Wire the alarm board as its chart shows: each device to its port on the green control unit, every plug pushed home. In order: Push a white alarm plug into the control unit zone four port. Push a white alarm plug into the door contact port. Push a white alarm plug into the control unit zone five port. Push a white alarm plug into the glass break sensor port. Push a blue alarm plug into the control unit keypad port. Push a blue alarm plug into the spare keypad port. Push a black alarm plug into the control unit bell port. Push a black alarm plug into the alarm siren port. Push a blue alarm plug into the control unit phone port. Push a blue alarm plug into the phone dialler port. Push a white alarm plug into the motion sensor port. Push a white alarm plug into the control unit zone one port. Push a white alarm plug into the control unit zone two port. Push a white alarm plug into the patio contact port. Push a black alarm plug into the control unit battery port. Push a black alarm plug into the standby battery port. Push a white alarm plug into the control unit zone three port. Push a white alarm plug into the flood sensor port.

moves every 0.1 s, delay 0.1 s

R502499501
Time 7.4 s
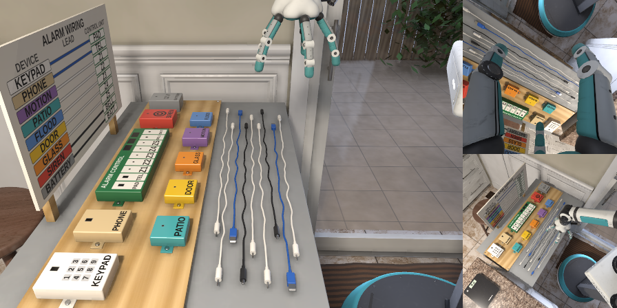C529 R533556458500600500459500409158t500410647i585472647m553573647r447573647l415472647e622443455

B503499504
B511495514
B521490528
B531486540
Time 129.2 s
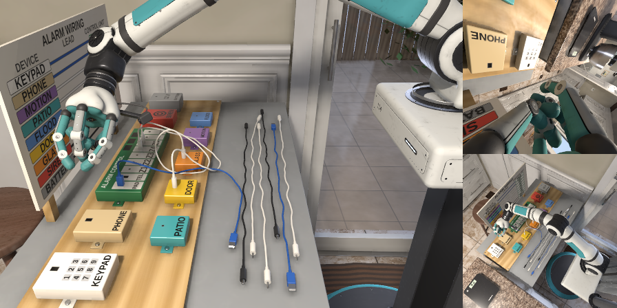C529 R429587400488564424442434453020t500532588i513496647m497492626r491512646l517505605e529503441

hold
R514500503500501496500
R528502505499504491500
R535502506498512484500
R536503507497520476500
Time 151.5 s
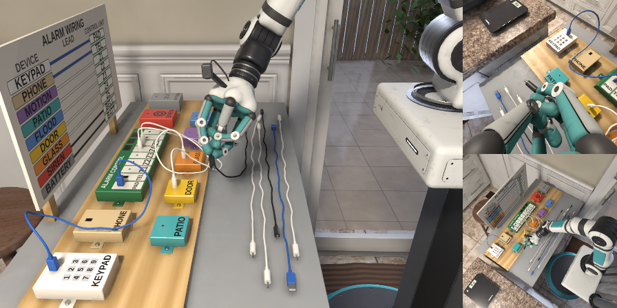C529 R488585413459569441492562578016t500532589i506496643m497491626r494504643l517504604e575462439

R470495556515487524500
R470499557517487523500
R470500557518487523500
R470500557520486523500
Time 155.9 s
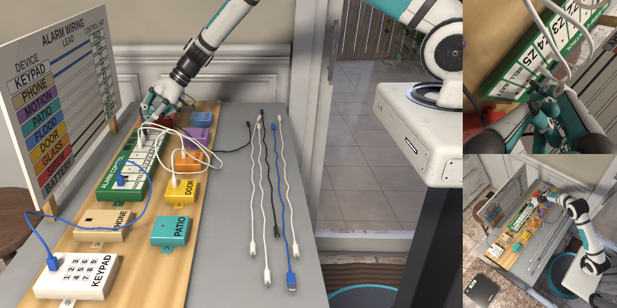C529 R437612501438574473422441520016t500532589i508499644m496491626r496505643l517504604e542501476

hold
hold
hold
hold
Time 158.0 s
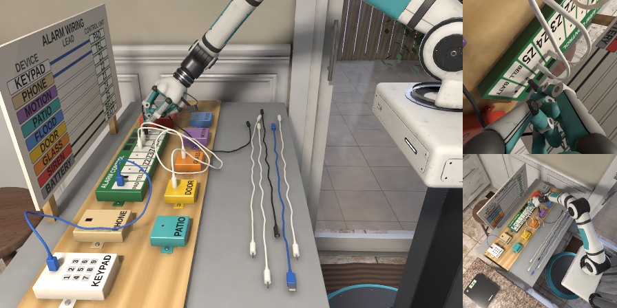C529 R437612501433569471426437522015t500532588i506497644m496491626r495503643l517504604e543501477

R501502498503500498500
R501502498503500497500
R501503498503500497500
R501503498503500497500
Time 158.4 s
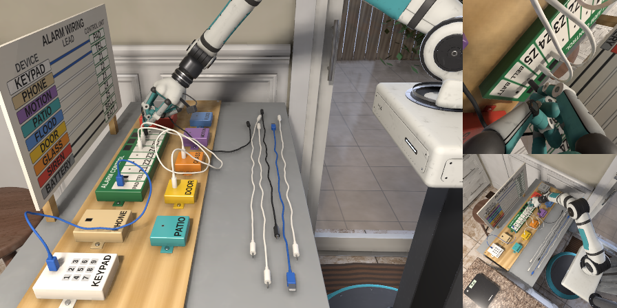C529 R437612501436572473424439520016t500532588i507498644m496491626r495503643l517504604e543501476

R501503498502500497500
R501503499
hold
hold
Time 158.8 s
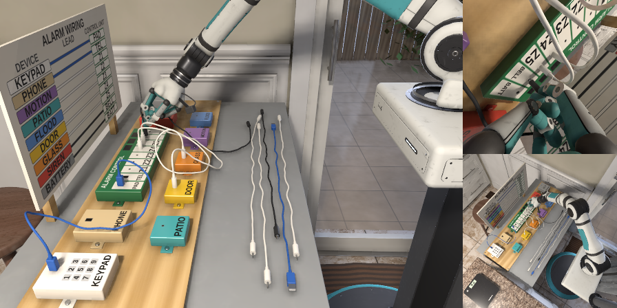C529 R437613501437574475422440518016t500532589i507499644m496491626r496504643l517504604e542501475

hold
R503505499
R503507499
R503509499
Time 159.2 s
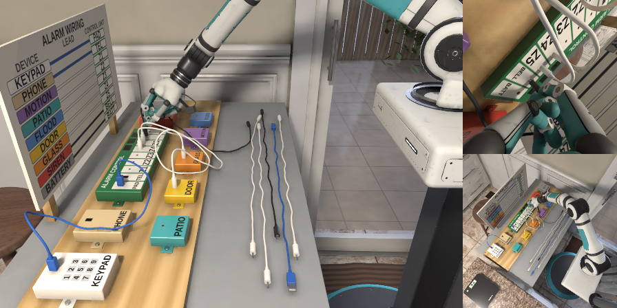C529 R437613501437574475422440518016t500532588i508499644m496491627r496505643l517504604e542501475

R503511499
R504512499
R503512499i484501490r508486490
R503513499i484501490r508487490
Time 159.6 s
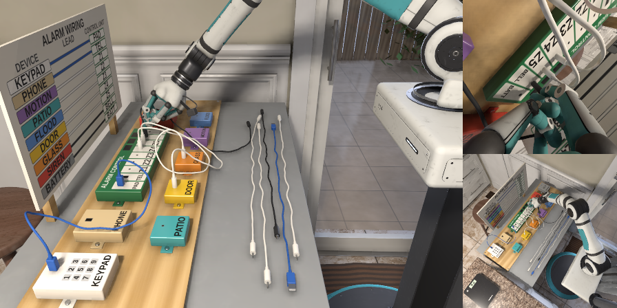C529 R438615501437574475422440518017t500532589i509502644m496491626r497507644l517504604e542502476

R502511499
hold
R501510498
R500506498
R499501498
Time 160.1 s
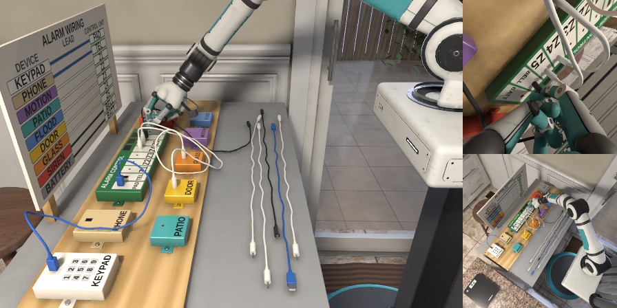C529 R438616501437573475423439518017t500532588i509503644m496491627r497508644l517504604e542502476

R498498498
R499496498
Ri487504491r511491491
hold
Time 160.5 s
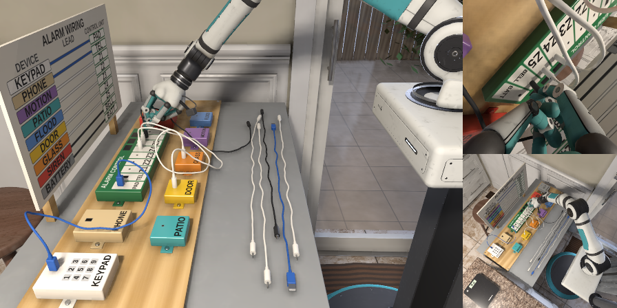C529 R437615501438574475422440518016t500532589i506499643m496491626r494504643l517504604e542502475

hold
Ri508497500r495507500
Ri508497501
Ri508497500r495506500
Ri507498502r495507502
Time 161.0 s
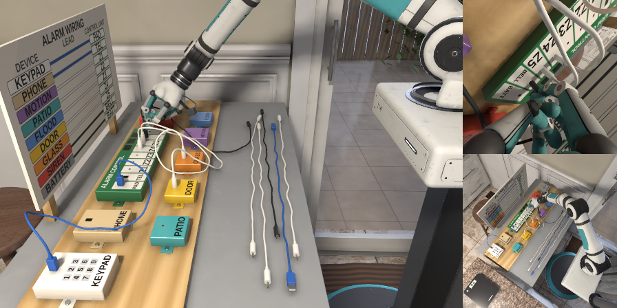C529 R437615501438574475422440518019t500532588i510497643m496491627r492507642l517504604e542501475

Ri502499503r500503503
Ri499500503r502501503
Rr503499502
hold
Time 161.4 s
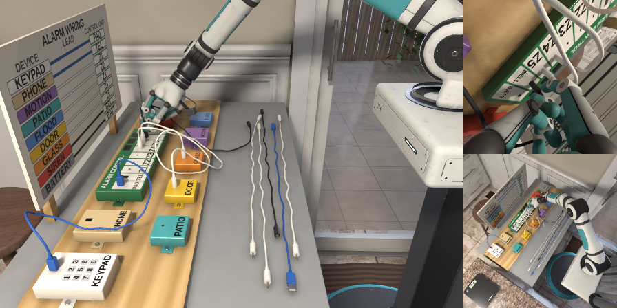C529 R437615501438574475422441518022t500532589i515495646m496491626r489512646l517504604e542501475

hold
Rr501500500
hold
hold
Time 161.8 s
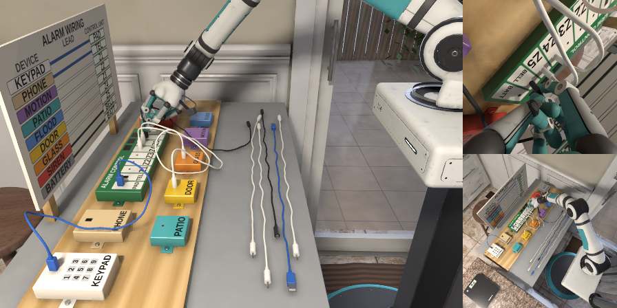C529 R437615501438574475422441518021t500532588i513496646m496491627r491511646l517504604e542501475

hold
R509490503500501500500
R516478506500502500500
R514458505501502502500
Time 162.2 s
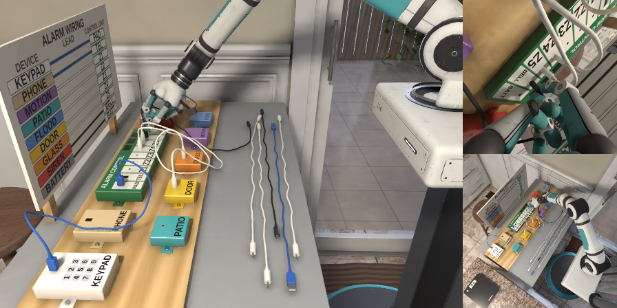C529 R439613501438574475422441519021t500532589i513496646m496491626r492511646l517504604e543500475

R508445501503501504500
R504448500503500505500
R502461499502499504500
R500478500
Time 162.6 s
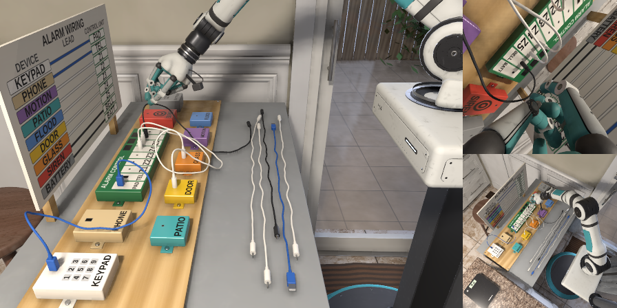C529 R443593503433571479425436518021t500532588i513496646m496491626r492511646l517504604e552486471

R500490500501500501500
R500496500
hold
hold
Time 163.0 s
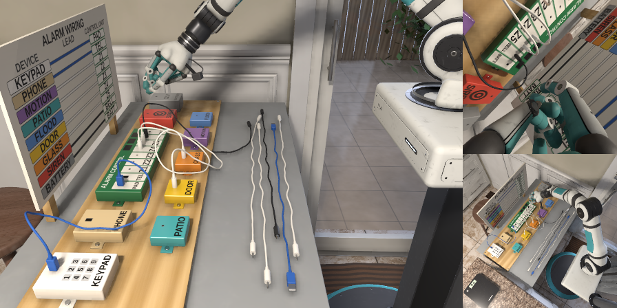C529 R442587503432570480427434517021t500532588i513496646m496491626r492511646l517504604e554483470

hold
B500499500
B500491500
B500478500
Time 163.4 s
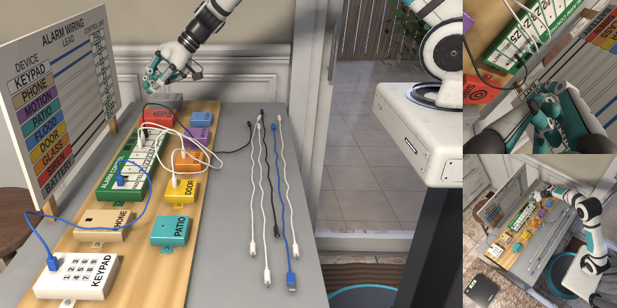C529 R442587503432570480427434517021t500532588i513496646m496491626r492511646l517504604e554483471

B500465500
B501454500
B501446499
B500441499
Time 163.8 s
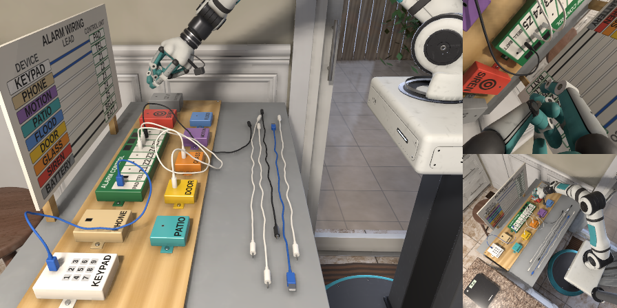C529 R443587517432570480427434517021t500532588i513496646m496491626r492511646l517504604e554483484

B500441500
B501445500
B501453499
B500463500
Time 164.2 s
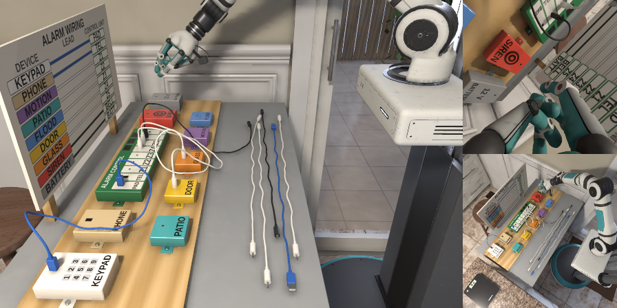C529 R444587543432570480427434517021t500532589i513496646m496491626r492511646l517504604e555483510

B500475500
B500489500
hold
hold
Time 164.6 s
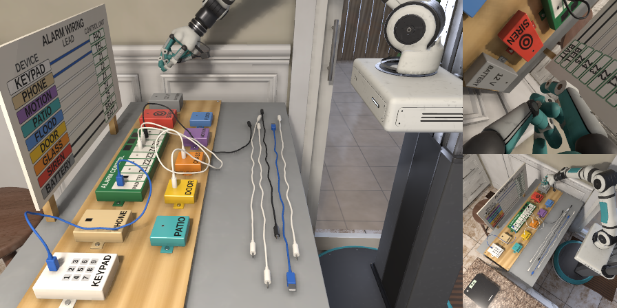C529 R444587555432570480427434517021t500532588i513496646m496491626r492511646l517504604e556483521

hold
hold
hold
hold
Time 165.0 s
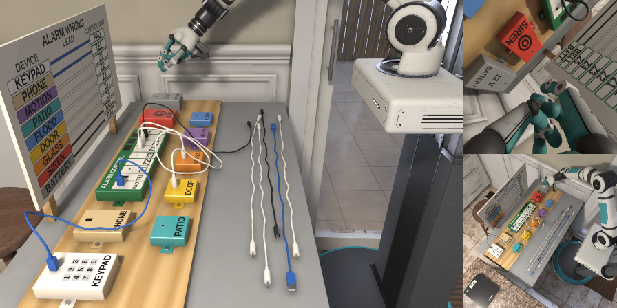C529 R444587554432570480427434517021t500532589i513496646m496491626r492511646l517504604e556483521

hold
R513500495499500498500
R526502490499500495500
R538502485503496489500
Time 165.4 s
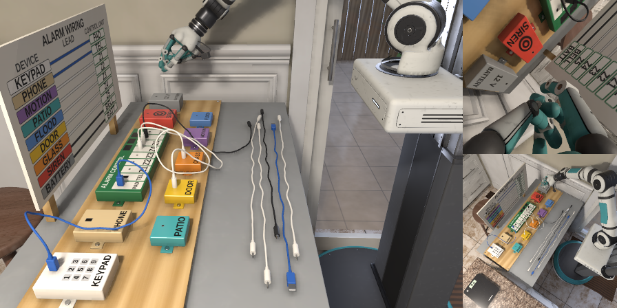C529 R446587554433571479426435518021t500532588i513496646m496491626r492511646l517504604e557482521

R544503482508491483500
R543503482512490480500
R539504483515489479500
R536503484517488480500
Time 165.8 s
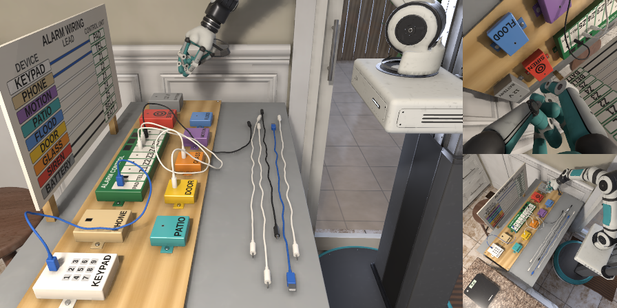C529 R464589547452586482413452504021t500532589i513496646m496491626r492511646l517504604e563474514

R534503485519488481500
R533503486520488482500
R532504486522488484500
R531507486523486485500
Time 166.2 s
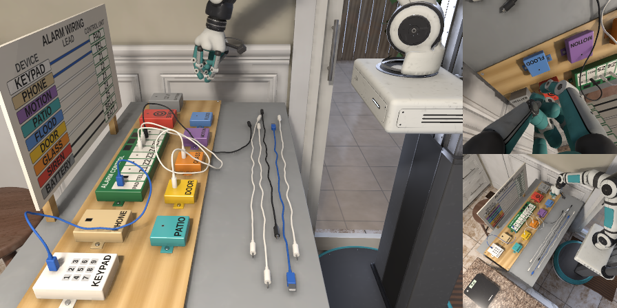C529 R482592540482598505405484475021t500532588i513496646m496491626r492511646l517504604e568468503

R530510486523485486500
R529514487523484487500
R528519487522482488500
R527524488521480489500
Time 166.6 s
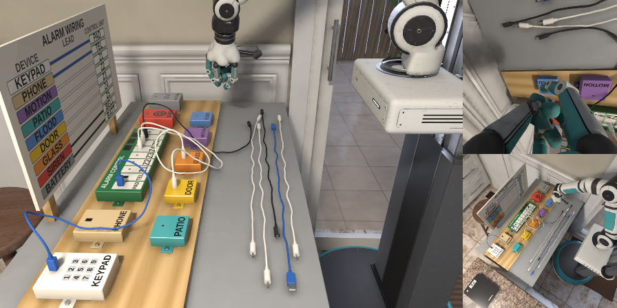C529 R494596536495594532411511455021t500532588i513496646m496491626r492511646l517504604e568467496

R527529489519478490500
R527535489516477491500
R527538490513478492500
R524535492508484492500
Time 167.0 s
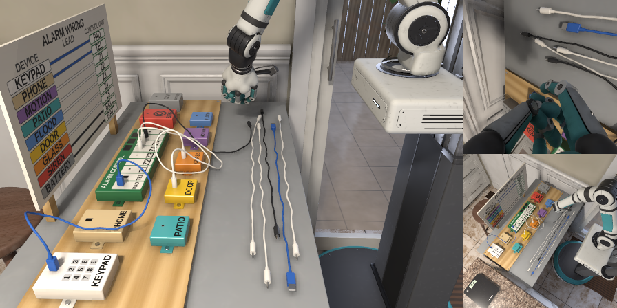C529 R505609531494582556433539436021t500532589i513496646m496491626r492511646l517504604e561470491

R519528493503491493500
R512517496501496495500
R507507499
hold
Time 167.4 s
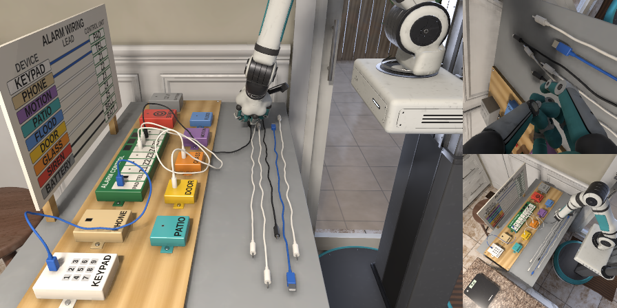C529 R513621528492579561449550430021t500532588i513496646m496491626r492511646l517504604e552476488

hold
hold
hold
hold
R500500502
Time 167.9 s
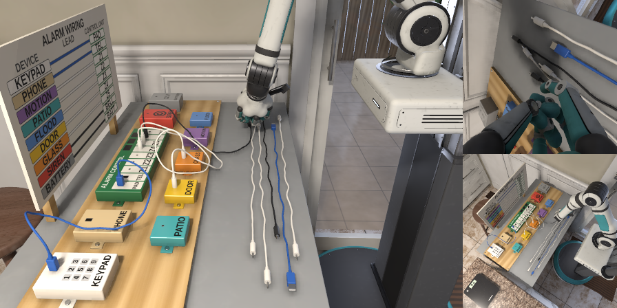C529 R514622528492579561449550430021t500532588i513496646m496491626r492511646l517504604e552476488

hold
hold
hold
R501504506
R501510511
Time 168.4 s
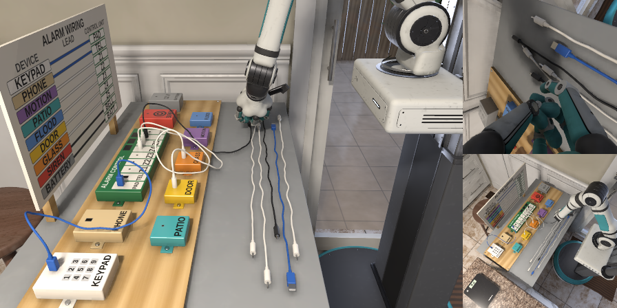C529 R513622529492579561449550430021t500532588i513496646m496491626r492511646l517504604e552477488

R501512513500499500500
R500511512
R499509508
R498507504
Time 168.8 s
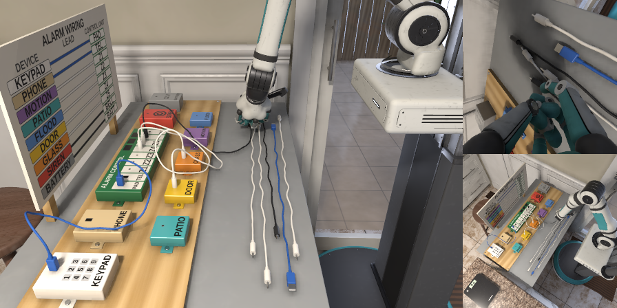C529 R513627534492579561450550429021t500532589i513496646m496491626r492511646l517504604e548480492

R497505502
R498504501
R500503501500504500500
R501503501500506500500i501500501
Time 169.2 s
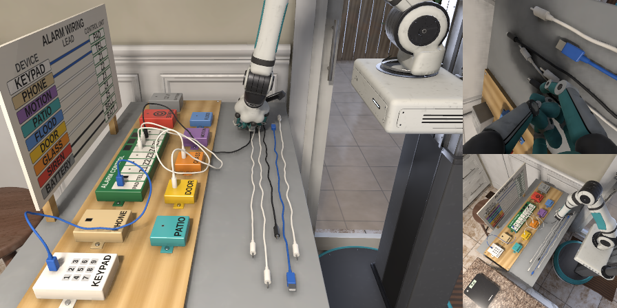C529 R512630535493579561449550430021t500532588i512495646m496491626r492511646l517504604e545483493

R501502501500504500500i503500502
R502501500i505501503
Ri508503503r501501501
R502501501i510504503r501502501
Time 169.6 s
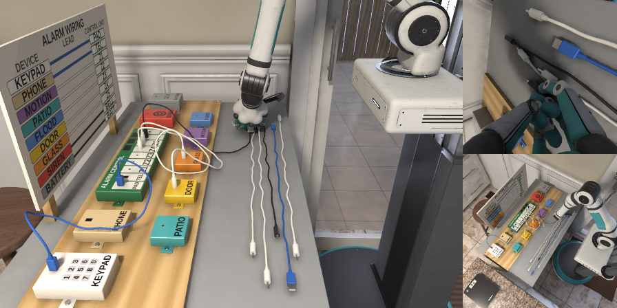C529 R512630535496579562446550433021t500532589i511494646m496491626r491511646l517504604e545484493

Ri512506503r501502501
R502501501i513506503r501503501
R503499501i513506503
R504497501i513504503
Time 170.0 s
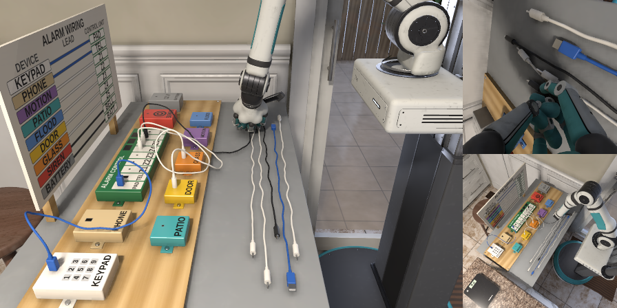C529 R512630535496579562446550433021t500532588i513497647m496491626r492512647l517504604e545484493

R507498501i510501503r499500500
R508501501i506497503r499499500
R505504501i502493502r499498499
R502505501i498490502
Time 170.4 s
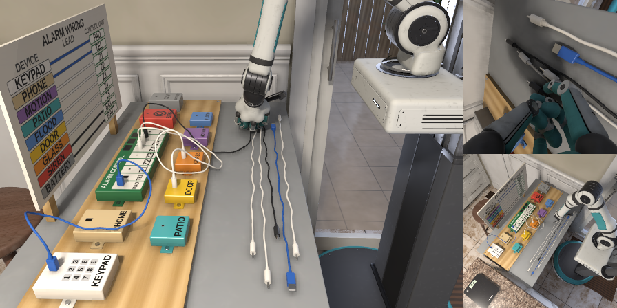C529 R514629535496579562446550433022t500532589i517499647m496491626r492513647l517504604e546483493

R501504501i497490501
Ri496495501
Ri497502499r501502501
Ri499507499r501504503
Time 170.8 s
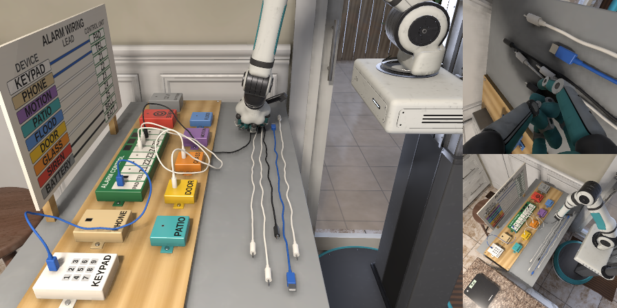C529 R514631535496579562446550433020t500532588i513488648m496491626r491510646l517504604e545484493

Ri501507499r501506503
Rr501508504
Ri503505499r501510504
Ri505505499r501512504
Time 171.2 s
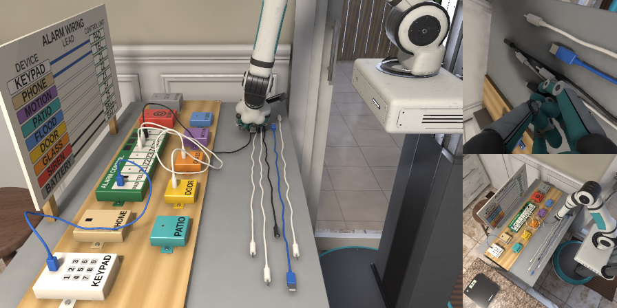C529 R514630535496578562446550433020t500532589i512495647m496491626r492510647l518504604e545483493

R500500501499499500500i506505499r500514503
R499498502499498500500i506503500r500515502
R499499501500498500500i505500502
R499503501i501496503r497511502
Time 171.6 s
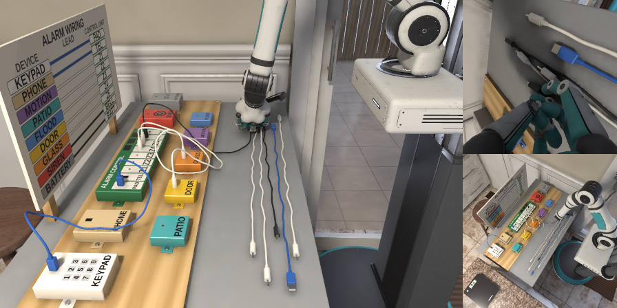C529 R513630535495579561447550432022t500532588i517500645m496491626r493515646l517504604e546483493

R500504500i495494501r495506503
Ri491494500r495502504
R501502501i491495499r497497502
Ri498500500r499494501
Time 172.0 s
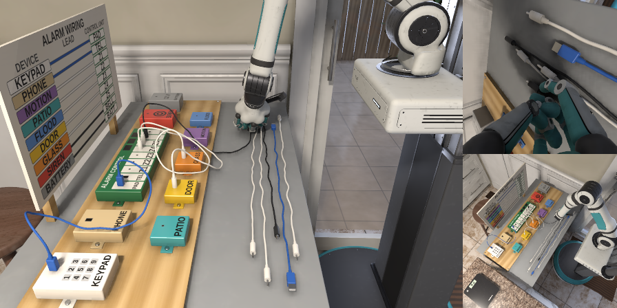C529 R513630535494579562447550431022t500532588i512493647m496491626r492513645l517504604e545483493

Ri499505500r500497501
Ri498507499r506494499
Rr509496499
Ri496505498r511498498
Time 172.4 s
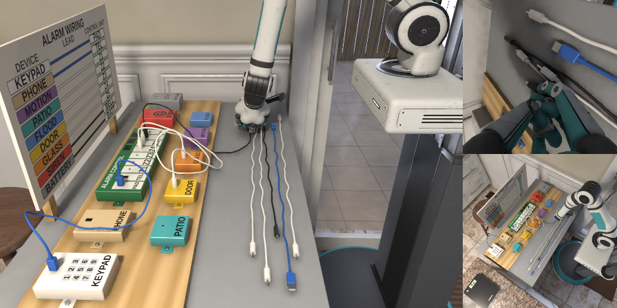C529 R513631535494579562447550431019t500532589i508495646m496491626r491507647l517504604e545484493

Ri495506497r514498496
Ri493508496r515497494
Ri490509494r516497492
Ri489510493r514498493
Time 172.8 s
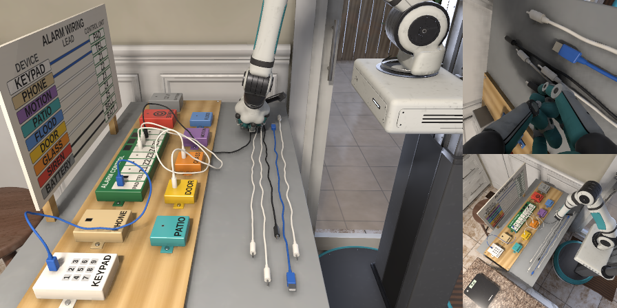C529 R513630535494578562447550431016t500532588i509496647m496491626r496506647l517504604e545483493

Ri487511490r512500494
hold
hold
Ri500500499r497498500
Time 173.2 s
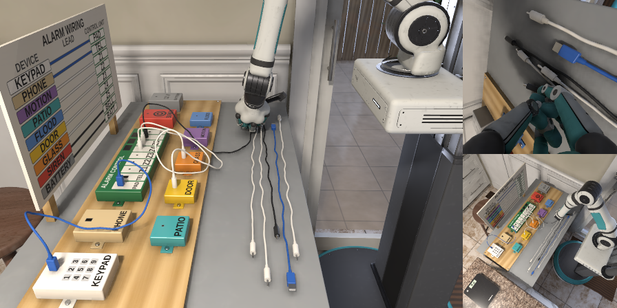C529 R513630535494578562447550432016t500532589i506499646m496491626r499507645l518504604e545483493

Ri500499499r495497500
Ri500499499r493495500
Ri492503494r503491493
Ri489505492r511488489
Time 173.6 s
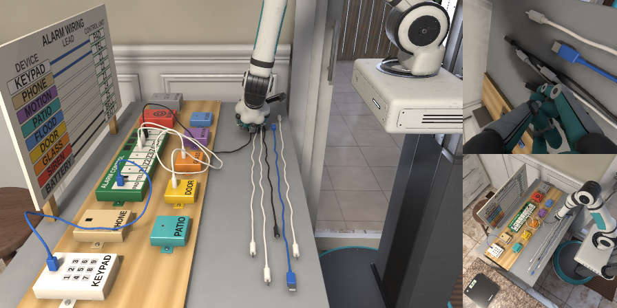C529 R513631535494579562447550431016t500532588i505497645m496491626r494503645l517504604e545484493

Rr511490490
hold
hold
Rr512491490
hold
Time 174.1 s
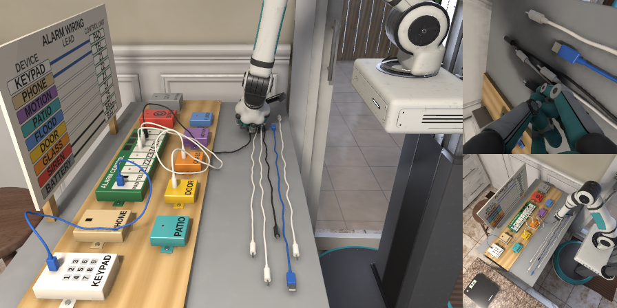C529 R513631535494579562447550431016t500532588i504496644m496491626r493501644l517504604e545484493

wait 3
R501487497500499501500
R500473493500499503500
R491459494499506505500
R480450497497514506500
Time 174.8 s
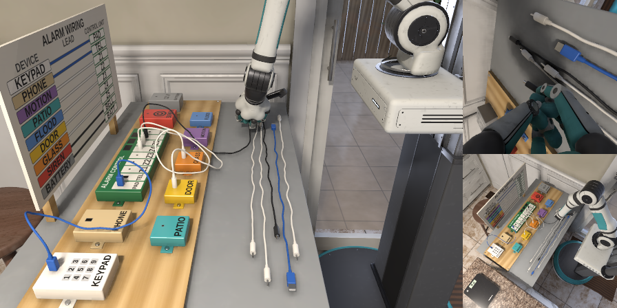C529 R513625533492578561447549431016t500532588i504496644m496491626r493501644l518504604e549479492

R473450501492519507500
R471456504488522507500
R469463507485522506500
R466468508481521507500
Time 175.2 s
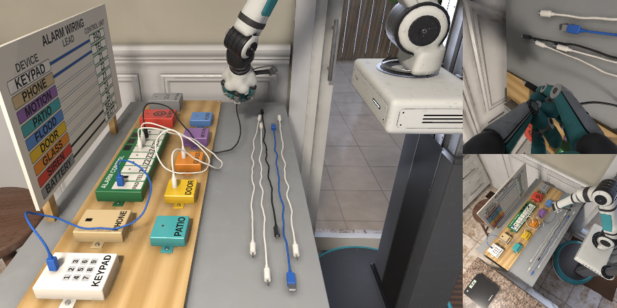C529 R502605533499584554425536444016t500532588i504496644m496491626r493501644l517504604e562469491

R464476508478519508500
R462483509476517509500
R461491509474515509500
R461496509472513511500
